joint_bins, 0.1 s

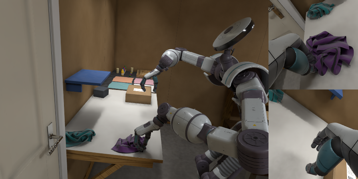R joints 126 64 -98 137 60 -78 76, 580 -198 1046, -5 0 -100, 100 0 -5, 54, tips 21 21 153, 30 95 155, 6 96 154. L joints 75 70 -68 129 33 -76 79, 609 304 867, 0 0 -100, -97 -26 0, 0, tips 18 -50 154, 26 -67 156, 6 -64 154. Torso joints 452. Base. Camera 635 1225 1509, 4 -95 -32, -100 -7 7

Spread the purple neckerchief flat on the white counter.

127 125 129 129 126 127 131 92 128 129 128 128 127 128 128 127 128 129 130 129 129 131 130 124 0 128 128 128 128 128 128 128 128 128 128 128 128 128
